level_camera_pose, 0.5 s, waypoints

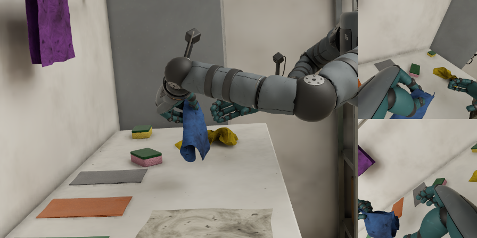R 118 240 1283, -57 26 -78, -80 0 59, 80, tips 15 -1 124, 21 94 125, 4 94 125, -13 94 122, -28 96 107. L 11 193 1126, 49 58 66, 81 -1 -59, 0, tips 15 -35 124, 21 -50 126, 8 -51 125, -13 -48 122, -27 -48 109. Camera 401, -2 19 98, 100 8 0
R530560571443526422420500559080t500500500i500500500m500500500r500500500l500500500 L503548531549558566581499441000t500500500i500500500m500500500r500500500l500500500

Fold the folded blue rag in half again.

R523562563441508420419499559088t500496500i500504500m500504500r500504500l500503499 L502545531548557566581500441000t506457475i497526486m497510494r502506496l500499500
